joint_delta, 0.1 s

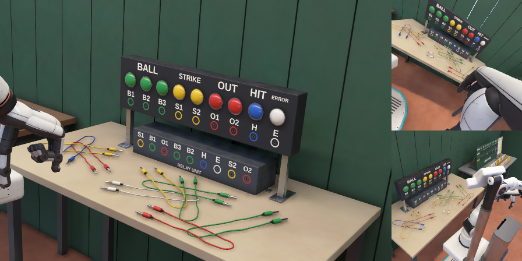R joints 111 13 96 -1 110 -152, 13 -445 275, 4 7 -100, 100 0 4, 72, tips 22 2 177, 22 128 178, 9 62 105, -14 57 94, -30 56 85. Torso joints 523. Base. Camera -576 -1453 755, 71 63 -30, 68 -73 7

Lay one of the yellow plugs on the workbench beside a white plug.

R452504544532477539484t500513500i500489500m500500500r500500500l500500500 B500500500
